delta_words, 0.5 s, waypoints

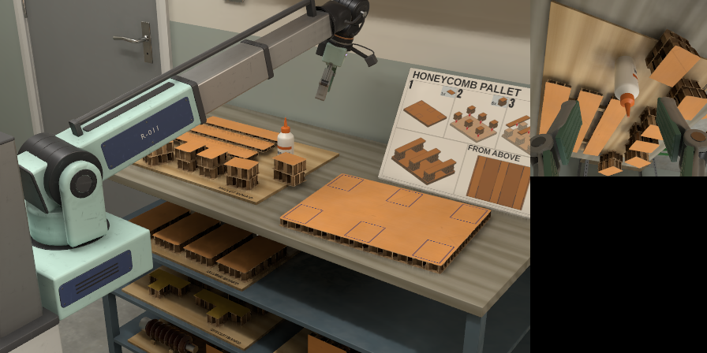R 138 618 1894, -27 96 7, -24 0 -97, 64. Camera 843, -1 41 91, 100 2 0

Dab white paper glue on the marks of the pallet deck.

R left 26 down 83 near 34 tipaway 13 cw 21 tipleft 27
